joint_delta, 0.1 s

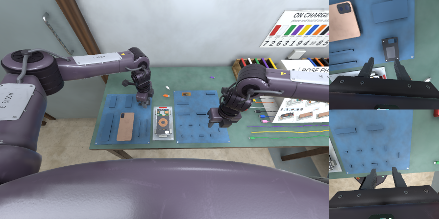R joints 100 60 -118 127 -71 -7 -27, 354 -234 109, 0 0 -100, 1 -100 0, 40. L joints 83 21 -106 77 -71 -2 42, 521 100 46, 0 0 -100, 97 -24 0, 52. Torso joints 769. Base. Head 0 60. Camera 123 -1 660, 49 0 -87, 0 -100 0

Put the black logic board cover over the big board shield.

R500501500501500500500500 L486503516452495502563500 B500500500
